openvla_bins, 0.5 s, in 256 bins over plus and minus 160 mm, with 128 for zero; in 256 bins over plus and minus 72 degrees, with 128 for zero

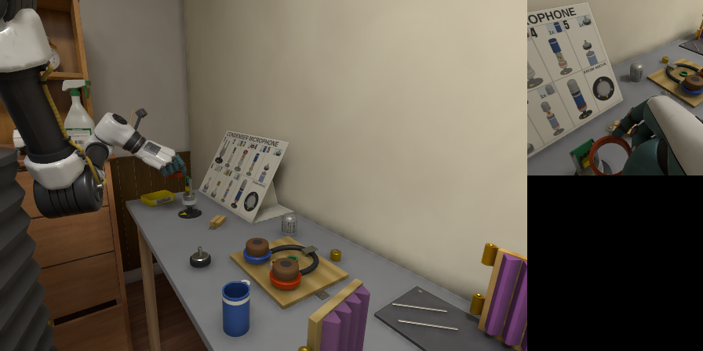R -288 -13 932, 19 63 76, 94 10 -32, 31, tips 15 15 124, 15 76 125, 7 45 63, -10 42 56, -22 42 51. Base. Camera 402, 2 -97 -26

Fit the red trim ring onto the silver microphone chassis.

136 126 139 128 143 132 40 128 128 128 128 128 128 128 128 128 128 128 128 128 128 128 128 128 128
